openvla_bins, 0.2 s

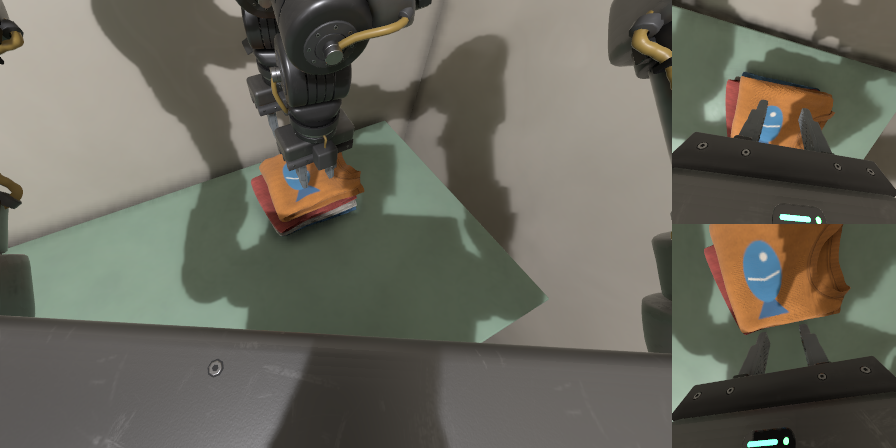R -36 -91 477, -5 41 91, 89 -40 23, 43. L -102 -204 545, -6 41 91, 89 -40 24, 45. Base. Camera 529, 0 -51 -86

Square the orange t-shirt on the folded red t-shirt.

114 135 124 129 129 127 106 113 136 123 129 131 126 108 128 128 128
